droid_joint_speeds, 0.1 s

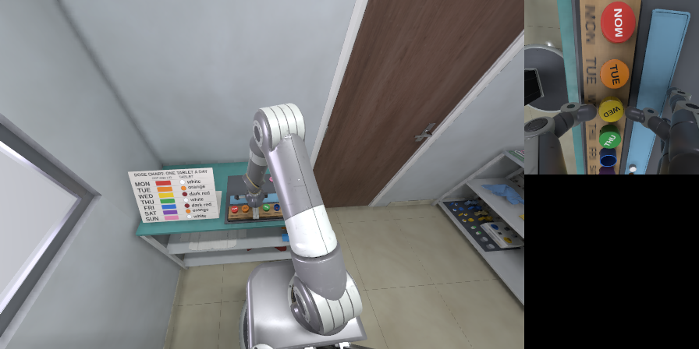R joints -15 45 3 116 -15 18 23, 521 136 48, 5 0 -100, 100 -3 5, 42, tips 0 -35 157, 30 99 175, 0 31 159, -30 99 174. Torso joints 875. Base. Camera 18 149 921, 65 -6 -76, -10 -100 0

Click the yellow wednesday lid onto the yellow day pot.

[0.00, 0.00, 0.00, 0.00, 0.00, 0.00, 0.00, 0.69, 0.000, 0.012, 0.001, 0.000, 0.036, -0.033, 0.000, 0.000, 0.000, 0.000, 0.038, -0.033, 0.000, 0.000, 0.000, 0.00]
